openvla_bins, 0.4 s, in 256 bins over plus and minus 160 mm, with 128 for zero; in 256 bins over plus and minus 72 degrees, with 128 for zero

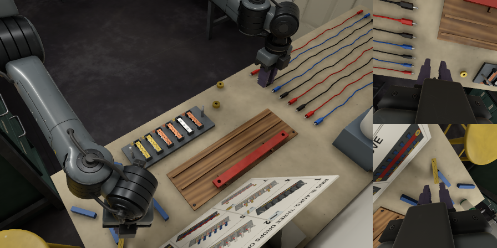R -139 232 627, -23 57 79, -97 -7 -24, 22. L 249 -137 863, 0 61 80, -80 48 -36, 22. Base. Camera 710, 0 -60 -80

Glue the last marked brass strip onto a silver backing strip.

125 145 123 127 129 133 59 128 128 128 128 128 128 59 128 128 128
